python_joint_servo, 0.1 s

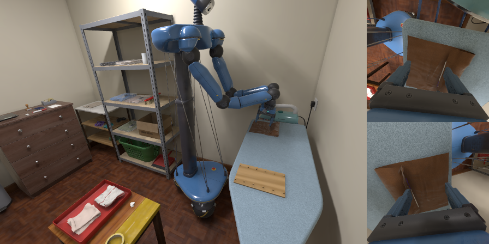R joints -25 27 76 12 -109 -62, 515 33 945, -18 14 -97, -98 -2 18, 84. L joints -7 17 92 10 -115 -78, 510 131 946, -13 -14 -98, 99 2 -14, 84. Torso joints 770. Base. Camera 614 -1171 1476, -50 76 -41, 85 52 -8
right.servo_j([-0.437, 0.477, 1.326, 0.209, -1.899, -1.087])
right.gripper.move(0.084)
left.servo_j([-0.117, 0.304, 1.602, 0.170, -2.009, -1.357])
left.gripper.move(0.084)
torso.move(0.770)
base.move(0.000, 0.000, 0.000)

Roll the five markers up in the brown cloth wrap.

right.servo_j([-0.433, 0.487, 1.302, 0.209, -1.889, -1.093])
left.servo_j([-0.118, 0.315, 1.578, 0.169, -2.000, -1.358])
base.move(-0.002, 0.000, 0.000)
